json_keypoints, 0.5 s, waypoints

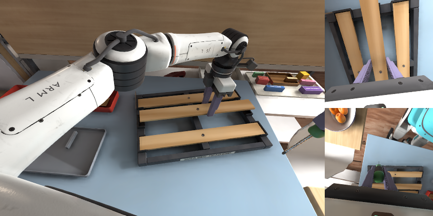R 380 -241 288, 0 0 -100, -28 96 0, 29. L 562 -51 71, -1 0 -100, -92 -40 0, 52. Base. Head 16 48. Camera 146 21 497, 64 18 -75, 27 -96 0
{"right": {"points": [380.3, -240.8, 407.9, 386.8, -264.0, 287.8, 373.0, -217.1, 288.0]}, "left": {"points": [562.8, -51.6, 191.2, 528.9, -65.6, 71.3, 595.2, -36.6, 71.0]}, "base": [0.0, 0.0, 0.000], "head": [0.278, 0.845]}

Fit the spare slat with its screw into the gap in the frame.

{"right": {"points": [380.1, -240.7, 408.2, 382.6, -250.1, 288.2, 376.9, -230.8, 288.2]}, "left": {"points": [563.2, -50.8, 185.9, 534.0, -62.6, 66.0, 591.2, -37.6, 65.9]}, "base": [-0.1, 0.0, 0.000]}
